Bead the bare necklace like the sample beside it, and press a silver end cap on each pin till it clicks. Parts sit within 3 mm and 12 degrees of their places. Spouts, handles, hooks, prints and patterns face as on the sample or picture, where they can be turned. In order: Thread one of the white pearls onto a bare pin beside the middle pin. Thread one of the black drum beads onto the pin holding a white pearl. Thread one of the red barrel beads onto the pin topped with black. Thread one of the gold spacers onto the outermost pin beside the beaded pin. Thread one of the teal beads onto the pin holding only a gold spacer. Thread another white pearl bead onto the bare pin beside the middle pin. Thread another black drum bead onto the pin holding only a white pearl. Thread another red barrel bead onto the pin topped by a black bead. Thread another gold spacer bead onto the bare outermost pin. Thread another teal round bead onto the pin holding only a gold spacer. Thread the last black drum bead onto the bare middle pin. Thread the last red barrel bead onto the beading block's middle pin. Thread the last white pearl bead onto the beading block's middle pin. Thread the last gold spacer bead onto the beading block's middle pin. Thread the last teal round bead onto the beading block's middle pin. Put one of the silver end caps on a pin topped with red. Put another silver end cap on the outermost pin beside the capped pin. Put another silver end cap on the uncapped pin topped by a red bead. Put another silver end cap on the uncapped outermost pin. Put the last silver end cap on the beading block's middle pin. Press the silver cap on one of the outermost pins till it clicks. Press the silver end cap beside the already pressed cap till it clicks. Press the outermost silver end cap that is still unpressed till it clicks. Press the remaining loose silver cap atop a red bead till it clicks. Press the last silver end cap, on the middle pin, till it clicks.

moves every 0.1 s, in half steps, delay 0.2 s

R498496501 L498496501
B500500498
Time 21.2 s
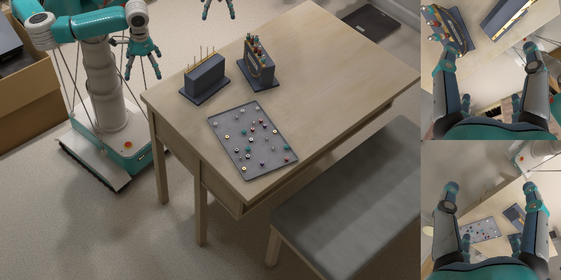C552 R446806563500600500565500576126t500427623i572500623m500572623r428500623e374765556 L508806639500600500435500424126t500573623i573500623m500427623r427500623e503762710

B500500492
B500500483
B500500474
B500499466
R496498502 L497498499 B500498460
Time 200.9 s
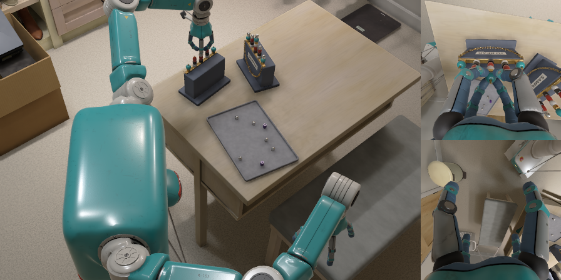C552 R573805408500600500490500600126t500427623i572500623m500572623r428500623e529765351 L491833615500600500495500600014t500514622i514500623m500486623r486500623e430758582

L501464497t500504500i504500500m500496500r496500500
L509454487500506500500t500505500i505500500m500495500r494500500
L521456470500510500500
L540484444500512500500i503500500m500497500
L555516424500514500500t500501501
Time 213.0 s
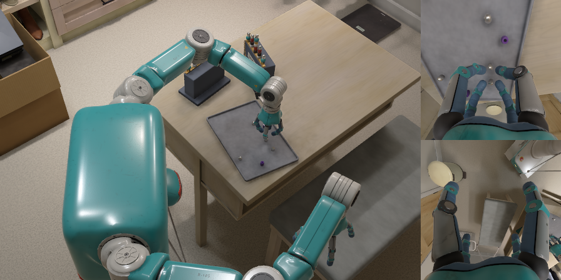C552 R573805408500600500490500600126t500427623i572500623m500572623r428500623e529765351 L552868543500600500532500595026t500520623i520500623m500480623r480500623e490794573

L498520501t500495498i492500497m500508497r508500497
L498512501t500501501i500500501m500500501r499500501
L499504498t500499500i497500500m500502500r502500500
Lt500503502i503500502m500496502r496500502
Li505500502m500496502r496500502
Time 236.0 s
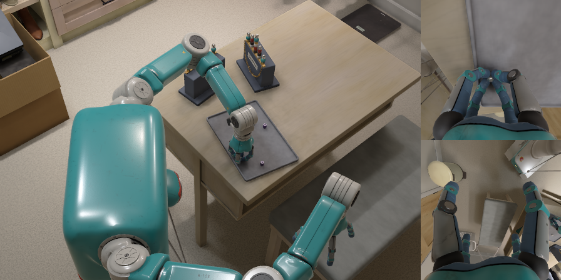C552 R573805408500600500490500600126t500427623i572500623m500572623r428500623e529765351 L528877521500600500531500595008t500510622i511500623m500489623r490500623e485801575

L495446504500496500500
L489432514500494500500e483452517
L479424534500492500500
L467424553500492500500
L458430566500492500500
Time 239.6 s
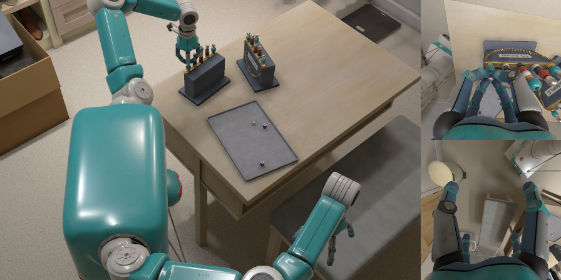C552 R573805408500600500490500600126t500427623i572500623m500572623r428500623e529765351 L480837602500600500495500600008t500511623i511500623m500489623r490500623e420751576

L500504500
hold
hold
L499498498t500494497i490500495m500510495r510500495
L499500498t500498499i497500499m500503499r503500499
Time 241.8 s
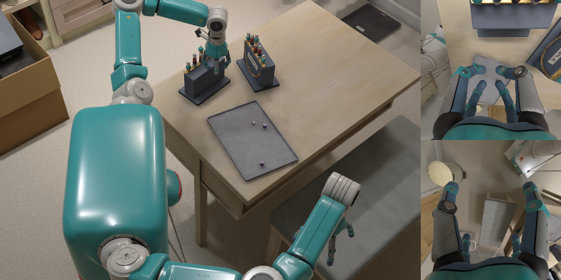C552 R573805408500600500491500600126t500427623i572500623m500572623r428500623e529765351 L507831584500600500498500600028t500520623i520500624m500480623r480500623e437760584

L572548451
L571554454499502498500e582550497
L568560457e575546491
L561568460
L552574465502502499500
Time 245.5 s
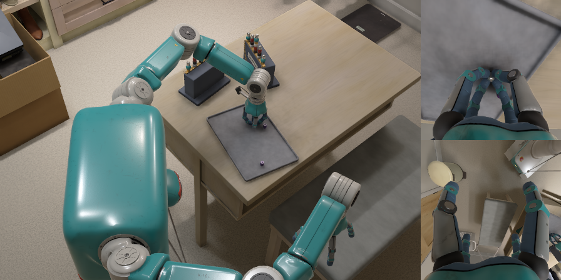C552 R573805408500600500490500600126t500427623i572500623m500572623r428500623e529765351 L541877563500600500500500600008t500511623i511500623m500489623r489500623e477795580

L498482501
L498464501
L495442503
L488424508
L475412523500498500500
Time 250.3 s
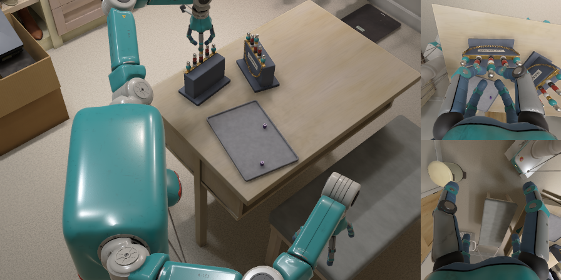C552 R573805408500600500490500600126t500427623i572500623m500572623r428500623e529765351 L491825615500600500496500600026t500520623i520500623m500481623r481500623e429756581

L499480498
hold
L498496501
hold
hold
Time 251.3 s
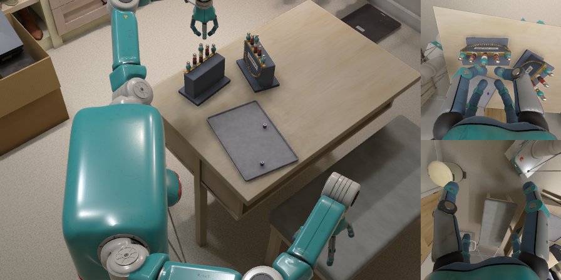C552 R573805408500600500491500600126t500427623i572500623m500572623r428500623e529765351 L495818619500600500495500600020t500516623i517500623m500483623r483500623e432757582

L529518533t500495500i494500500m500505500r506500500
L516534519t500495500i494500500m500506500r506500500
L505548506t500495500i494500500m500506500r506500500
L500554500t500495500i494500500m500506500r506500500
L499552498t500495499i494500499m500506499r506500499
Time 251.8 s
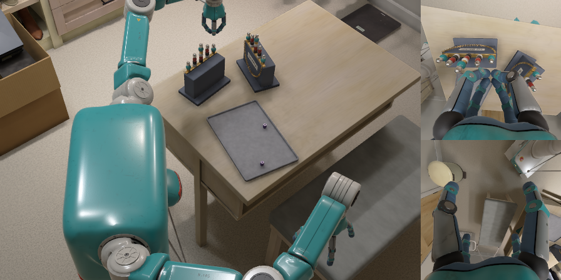C552 R573805408500600500491500600126t500427623i572500623m500572623r428500623e529765351 L503825627500600500495500600004t500508623i509500624m500491624r491500624e444766586

L497542499t500496498i494500497m500506497r506500497
L497532499t500494497i491500495m500508496r509500495
L499524498m500508496
L499522498r508500496
L500518500
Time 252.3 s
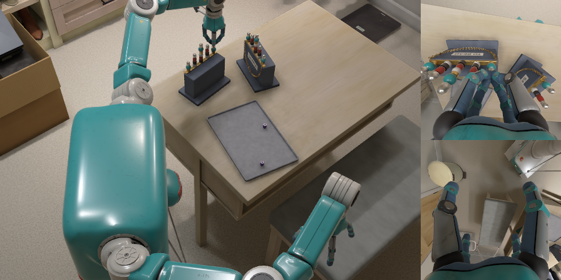C552 R573805408500600500491500600126t500427623i572500623m500572623r428500623e529765351 L502836627500600500496500600000t500507624i507500624m500493624r493500624e444768586

L498522501t500492496i488500494m500511494r511500494
L498526501498500501500
L498528501
L498530501
L498528501
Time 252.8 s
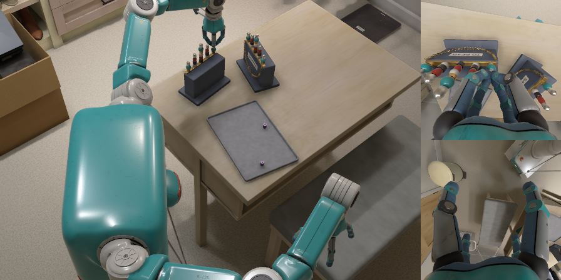C552 R573805407500600501490499600126t500427623i572500623m500572623r428500623e529765351 L503837627501600501495499600000t500506624i507500624m500493624r493500624e444768586

L498508501
L498488501
L500466500
L496448495i488500493m500511494r512500494
L480458481t500491495i486500492m500513493r513500493
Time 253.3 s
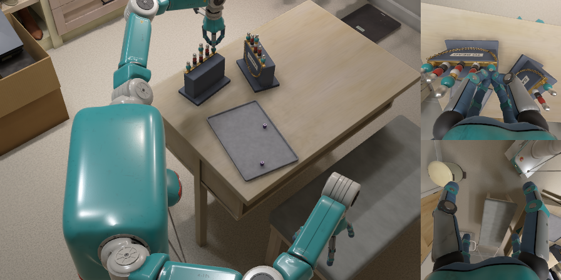C552 R574806408500600500490500600126t500427623i572500623m500572623r428500623e529765351 L503836627500600500495500600000t500506624i507500624m500493624r493500624e444768586

L467482467t500490494i485500491m500514492r515500492
L469502471t500489494i484500490m500515491r516500491
L480512481t500489493i483500489m500516490r517500489
L491518491t500488492i482500488m500517489r518500488
L496522497t500490494i485500491m500514491r515500491
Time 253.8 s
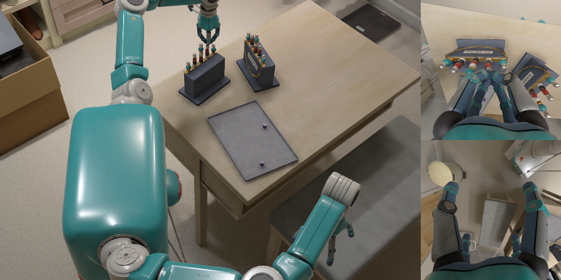C552 R573805408500600500490500600126t500427623i572500623m500572623r428500623e529765351 L497830622500600500495500600000t500506624i506500624m500494624r494500624e438762584

L498520501t500496498i493500497m500506497r506500497
L498524501t500493497i489500495m500510495r511500495
L499528503i489500494r511500494
L498530501
hold
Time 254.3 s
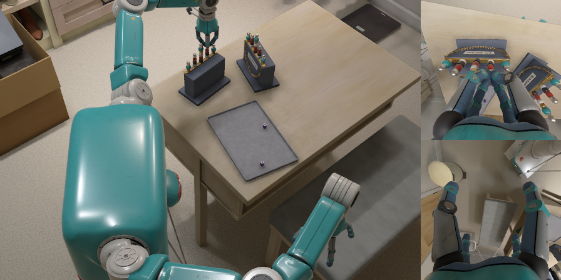C552 R573805407500600501490499600126t500427623i572500623m500572623r428500623e529765351 L497832621501600501495499600000t500506624i507500624m500493624r493500624e437761584

L500526500t500493496
L500510500
L498492501
L498490501
Lt500492496i488500494m500511494r512500494
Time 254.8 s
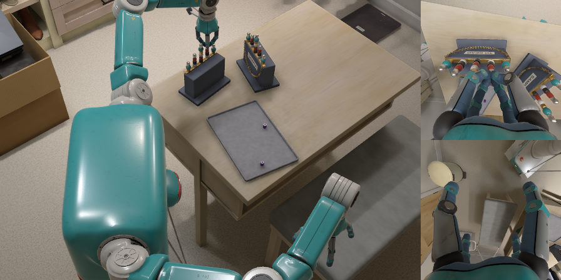C552 R573806407500600500490500600126t500427623i572500623m500572623r428500623e529765351 L497832621500600500495500600000t500506624i507500624m500493624r493500624e437761584

L499494498t500491495i486500493m500512493r513500493
Lt500490495i485500492m500514492r515500492
Lt500489494i484500490m500515491r516500491
Lt500489493i483500489m500516490r517500490
L498484501t500488492i482500488m500517489r518500488
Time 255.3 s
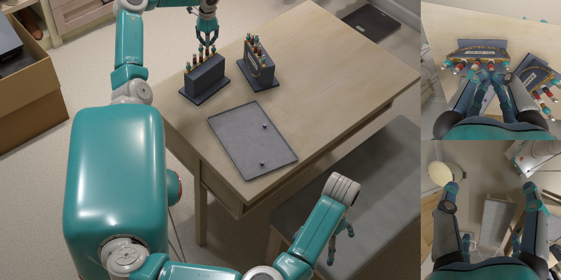C552 R573805408500600500491500600126t500427623i572500623m500572623r428500623e529765351 L497831621500600500495500600000t500506624i507500624m500494624r493500624e437761584

L498462501t500487492i481500487m500519488r519500487
L488452488t500493496i489500494m500510494r511500494
L467460467t500496498i493500497m500506497r506500497
L449474449e442464474
L438488438i493500496
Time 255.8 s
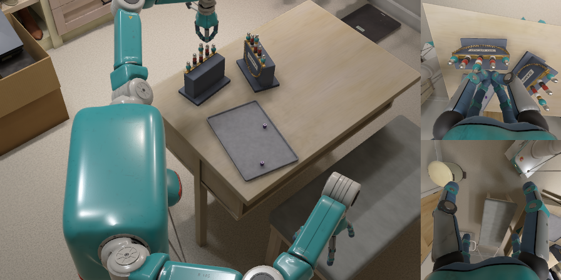C552 R574805408500600500490500600126t500427623i572500623m500572623r428500623e529765351 L494824618500600500495500600000t500506624i507500624m500493624r493500624e432757582

L440502438r507500496
L443516440m500506496
L460532457t500496497
L480546481i493500496
L495548498
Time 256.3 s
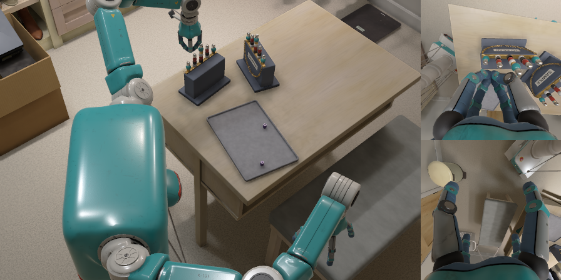C552 R573805408500600500490500600126t500427623i572500623m500572623r428500623e529765351 L481825603500600500495500600000t500507624i507500624m500493624r493500624e419749574

L501540502
L500532500r506500497
L499526498m500506497
L498520501
L498520501t500493497i490500495m500510495r510500495
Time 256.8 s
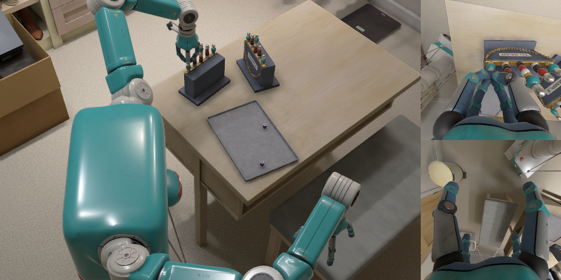C552 R573805408500600500490500600126t500427623i572500623m500572623r428500623e529765351 L479836602500600500495500600001t500507623i507500624m500493623r493500624e420750575

L498524501
L498526501i489500495
L498528501
L500528500m500510495r511500495
L500518500t500493497i488500495
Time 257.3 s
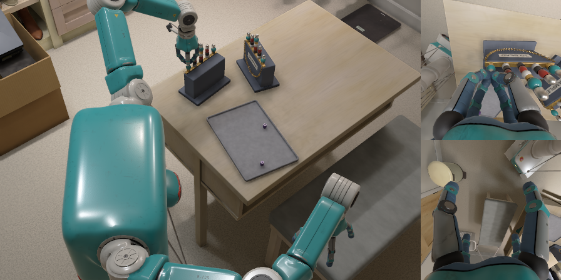C552 R573805407500600501490499600126t500427623i572500623m500572623r428500623e529765351 L479837602501600501495499600000t500506623i507500624m500493623r493500624e421750575

L500498500
L500476500e489500496
L500456500t500492496i488500494m500511495r512500494
L507452510t500491495i487500492m500512493r513500492
L522470527i486500491m500514492r514500491
L530494532t500490494i484500490m500515491r515500491
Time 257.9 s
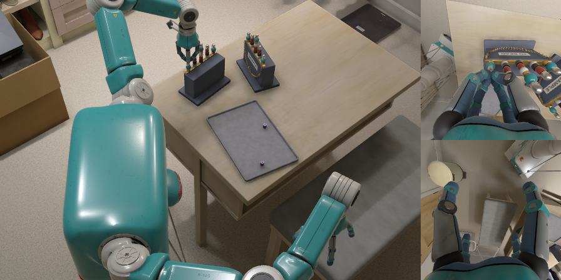C552 R573806408500600500491500600126t500427623i572500623m500572623r428500623e529765351 L480833602500600500496500600000t500506624i507500625m500493624r493500624e419749575

L524510524t500489493i483500489m500516490r516500490
L512516512t500488493i482500489m500517489r518500489
L503518505t500487493i481500488m500518489r519500488
L498520501t500493496i490500494m500509495r510500494
L498522501i489500494m500510495r511500494
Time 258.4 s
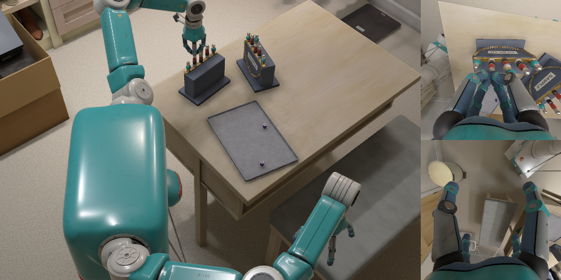C552 R573805408500600500490500600126t500427623i572500623m500572623r428500623e529765351 L485831608500600500495500600000t500506623i506500624m500494623r494500624e424753578

L498526501
L498530501
L498532501
hold
L500520500
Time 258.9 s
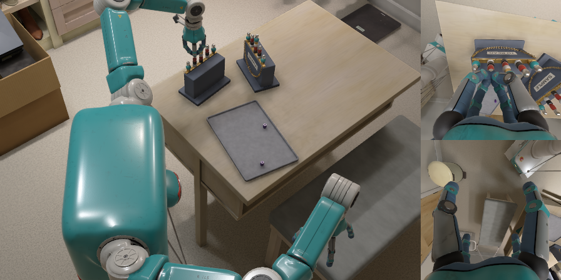C552 R573805407500600501491499600126t500427623i572500623m500572623r428500623e529765351 L485832609501600501495499600000t500506623i507500624m500494624r493500624e425753578

L500500500
L498490501
hold
Lt500492496i487500493m500512493r513500493
Lt500491495i486500492m500513492r514500492
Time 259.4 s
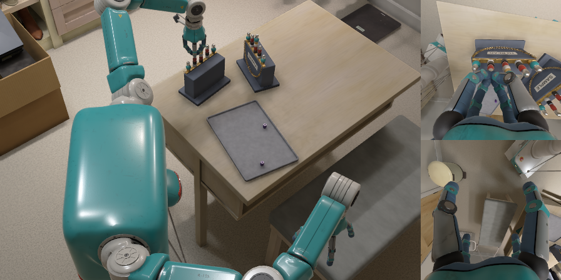C552 R573806408500600500490500600126t500427623i572500623m500572623r428500623e529765351 L485832609500600500495500600000t500506623i507500624m500494624r493500624e425753578

Lt500490494i484500491m500514491r515500491
Lt500489494i483500490m500516491r517500490
L499494498t500488493i482500489m500517490r518500489
L500480500t500487493i481500488m500518489r519500488
L501466502t500490494i484500490m500515491r516500491
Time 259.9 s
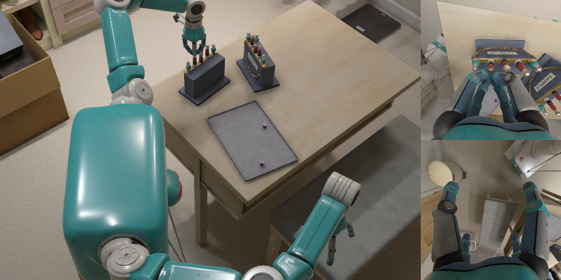C552 R573805408500600500490500600126t500427623i572500623m500572623r428500623e529765351 L485831609500600500495500600000t500506623i506500624m500494623r493500624e424752578

L506456508t500496498i493500497m500506497r507500497
L512456516i493500496
L520472524i493500496m500506496r507500496
L525490526m500506496
L521506521t500496497r507500496
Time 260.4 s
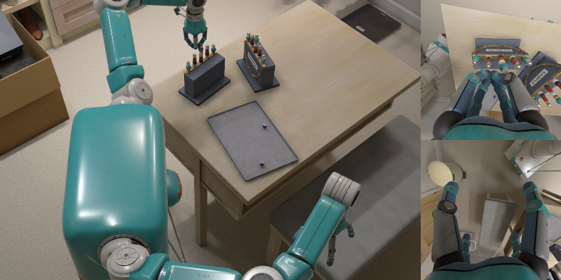C552 R573805408500600500490500600126t500427623i572500623m500572623r428500623e529765351 L487823610500600500495500600000t500506624i507500625m500493624r493500625e424752578

L510514513i493500496
L503518505
L498520501
L497520499
L497524499t500493496i490500495m500510495r510500494
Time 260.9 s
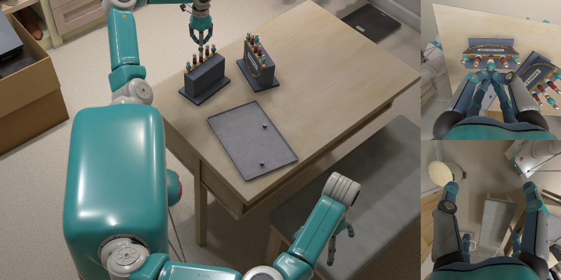C552 R573805408500600500490500600126t500427623i572500623m500572623r428500623e529765351 L491825615500600500495500600000t500507623i507500624m500493623r493500624e429755580

L500526500i489500495
L500530500r511500494
Lt500493497
L500528500
L500510500i488500495m500511495
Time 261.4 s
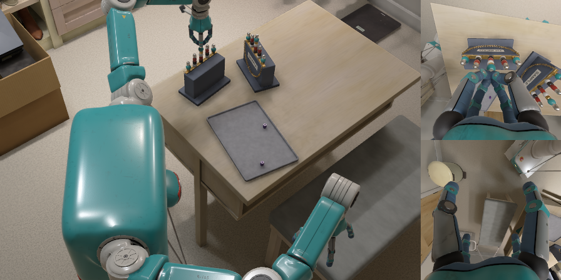C552 R573805407500600501491499600126t500427623i572500623m500572623r428500623e529765351 L491826615501600501495499600000t500506623i507500623m500493623r493500624e429755580

L500488500
L500468500
L499454498t500492496i488500493r512500494
L497460499t500491495i486500492m500512493r513500493
L498478501t500490495i485500491m500514492r515500492
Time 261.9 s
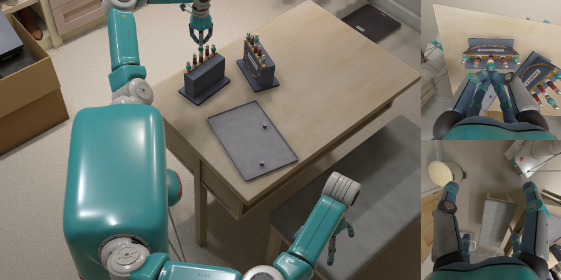C552 R574806408500600500490500600126t500427623i572500623m500572623r428500623e529765351 L491823615500600500495500600000t500506623i507500624m500494624r493500624e429755580

Lt500489494i484500490m500515491r516500491
Li483500489m500516490r517500489
L497496499t500488492i482500488m500517489r518500488
Lt500490494i485500491m500514492r515500491
Lt500496498i493500497m500506497r507500497
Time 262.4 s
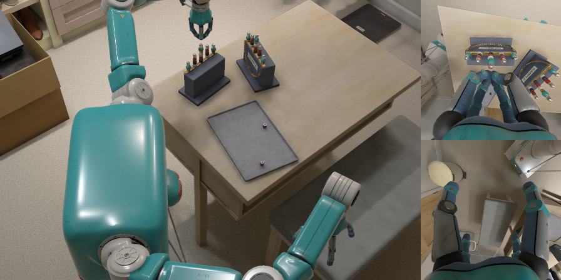C552 R573805408500600500490500600126t500427623i572500623m500572623r428500623e529765351 L491818615500600500495500600000t500506624i506500624m500494623r494500624e428754580

Lr506500497
Li493500496
Lr507500496
L497496499t500496497i493500496m500506497r506500496
L496486497t500506500i503500499m500496499r497500499
L496474491t500523501i522500501m500477501r478500501e490500498
L488464479t500530500i534500499m500468500r468500500e481496493
L480458467t500527499i531500499m500470499r470500499
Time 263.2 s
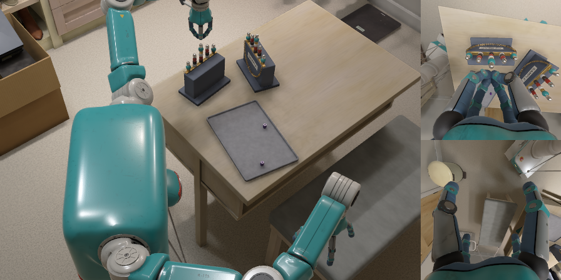C552 R573805408500600500491500600126t500427623i572500623m500572623r428500623e529765351 L491816614500600500495500600006t500510624i509500624m500491623r491500624e427754579

L474456455t500516498i519500498
L472458445m500491499r491500499
L469464439
L467468438i501500500r499500500
L470474446
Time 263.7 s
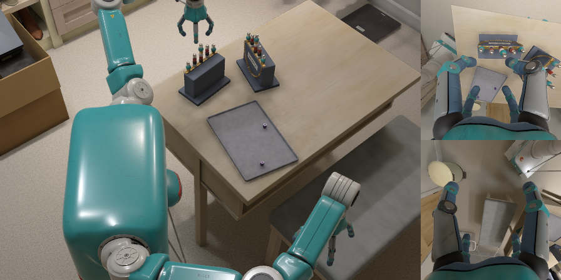C552 R573805408500600500490500600126t500427623i572500623m500572623r428500623e529765351 L485806603500600500495500600069t500542623i542500623m500459623r459500623e418749573

L476480454
L483486468
L488490479i499500500
L492494488
hold
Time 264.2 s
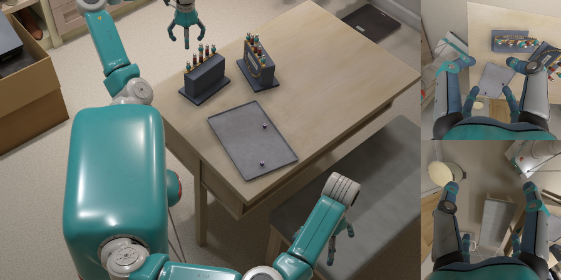C552 R573805408500600500490500600126t500427623i572500623m500572623r428500623e529765351 L480801592500600500495500600070t500542623i542500623m500458623r458500623e411745568

hold
hold
L500498500
hold
hold
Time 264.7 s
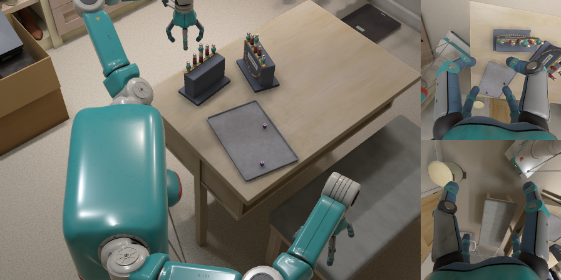C552 R573805408500600500490500600126t500427623i572500623m500572623r428500623e529765351 L479800590500600500495500600070t500542623i542500623m500458623r458500623e410745567

hold
hold
hold
hold
hold
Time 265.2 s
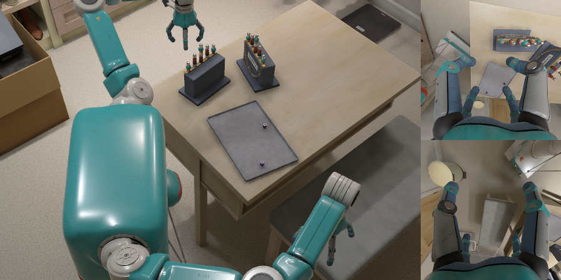C552 R573805408500600500490500600126t500427623i572500623m500572623r428500623e529765351 L479800590500600500495500600070t500542623i542500623m500458623r458500623e410745567

done
